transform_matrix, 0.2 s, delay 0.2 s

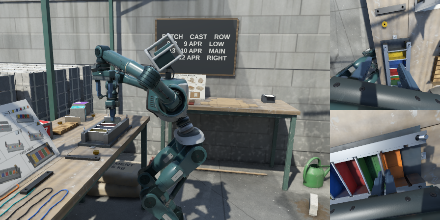R 375 -6 84, -1 0 -100, -32 -95 0, 5. L 401 267 277, 0 0 -100, 79 -62 0, 64. Base. Camera 313 1560 475, -16 -96 -21, -99 16 2
right matrix: 0.948 -0.318 -0.007 0.375 -0.318 -0.948 -0.003 -0.006 -0.006 0.005 -1.000 0.084; gripper: 0.005
left matrix: 0.619 0.785 -0.005 0.401 0.785 -0.619 -0.004 0.267 -0.007 -0.001 -1.000 0.277; gripper: 0.064
base: 0.000 0.000 0.000

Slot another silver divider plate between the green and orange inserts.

right matrix: 0.948 -0.318 -0.007 0.375 -0.318 -0.948 -0.003 -0.006 -0.005 0.005 -1.000 0.074; gripper: 0.001
left matrix: 0.619 0.785 -0.005 0.402 0.785 -0.619 -0.004 0.267 -0.006 -0.001 -1.000 0.277
